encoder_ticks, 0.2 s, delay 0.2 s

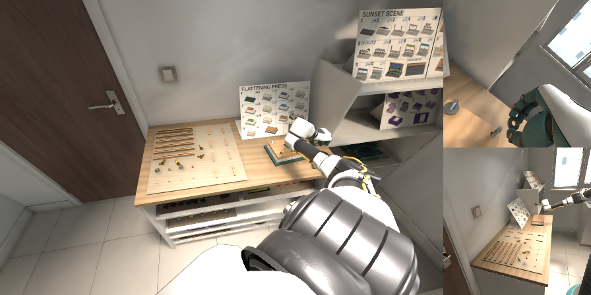R joints -6 59 60 8 -76 106, 205 -813 100, -13 -28 -95, -41 -86 31, 15, tips 15 31 124, 23 62 126, 6 60 125, -10 43 56, -22 42 51. Torso joints 424. Base. Head -40 46. Camera 53 -59 707, 53 -44 -72, -64 -77 0
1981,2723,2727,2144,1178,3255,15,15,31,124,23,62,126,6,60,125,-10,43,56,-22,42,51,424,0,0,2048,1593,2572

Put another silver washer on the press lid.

2059,2676,2673,2071,1190,3220,0,17,46,120,22,51,123,6,54,122,-10,44,56,-21,41,51,424,0,0,2048,1593,2572
